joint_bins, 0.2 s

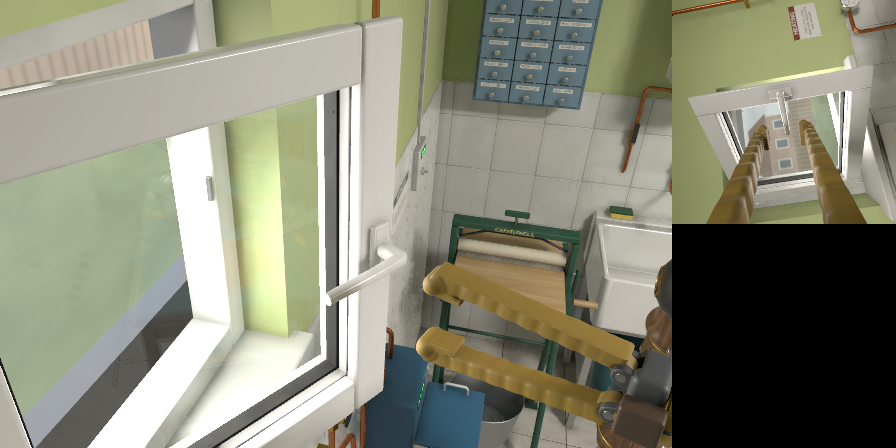R joints -37 10 65 87 -100 167, 720 136 1798, 46 -89 0, 3 1 -100, 60. Camera 1055 528 2200, -40 -77 -50, -88 47 0

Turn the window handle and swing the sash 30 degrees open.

done
